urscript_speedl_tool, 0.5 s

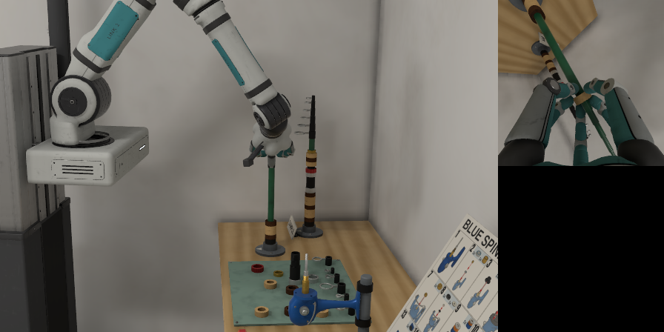R 64 398 1725, 4 57 82, 2 -82 57, 25, tips 0 -20 146, 20 -6 146, 12 17 146, -13 17 146, -20 -6 146. Camera 681, 0 25 97, 100 -1 0

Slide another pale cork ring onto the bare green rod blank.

speedl(in_tool([0.000, -0.157, 0.110, 0.26, -0.01, 0.01]), a=5)
rq_move(236)
set_thumb([0.000, 0.000, 0.000])
set_index([0.000, 0.000, 0.000])
set_middle([0.000, 0.000, 0.000])
set_ring([0.000, 0.000, 0.000])
set_little([0.000, 0.000, 0.000])
